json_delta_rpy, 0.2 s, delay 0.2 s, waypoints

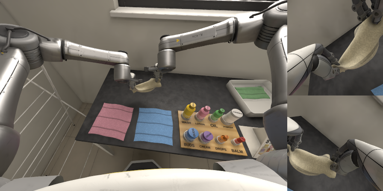R 622 -124 220, 0 0 -100, 100 -9 0, 5, tips 17 42 134, 26 64 137, 7 64 137, -12 55 132. L 626 36 154, -1 0 -100, -99 14 1, 2, tips 18 -45 133, 26 -62 136, 6 -63 136, -11 -56 132. Base. Head -4 52. Camera 132 -6 693, 61 -4 -79, -7 -100 0

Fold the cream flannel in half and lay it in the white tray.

{"right": {"position": {"x": 1.6, "y": -0.4, "z": -0.9}, "rotation": {"roll": 0.0, "pitch": -0.1, "yaw": 0.1}, "grip": 0.00, "thumb": {"thumb_x": 1.1, "thumb_y": 16.3, "thumb_z": -6.5}, "index": {"index_x": -2.9, "index_y": -13.8, "index_z": -5.0}, "middle": {"middle_x": -0.1, "middle_y": -8.3, "middle_z": -4.3}, "ring": {"ring_x": 0.0, "ring_y": -0.3, "ring_z": -0.1}}, "left": {"position": {"x": 1.2, "y": -0.2, "z": -0.6}, "grip": 0.00, "thumb": {"thumb_x": 1.1, "thumb_y": -12.5, "thumb_z": -5.4}, "index": {"index_x": -2.6, "index_y": 11.9, "index_z": -4.2}, "middle": {"middle_x": -0.1, "middle_y": 5.2, "middle_z": -3.2}, "ring": {"ring_x": 0.0, "ring_y": 0.1, "ring_z": 0.0}}, "base": {"forward": 0.0, "left": 0.5, "turn_left": 0.0}, "head": {"pan": 0.4, "tilt": -0.2}}
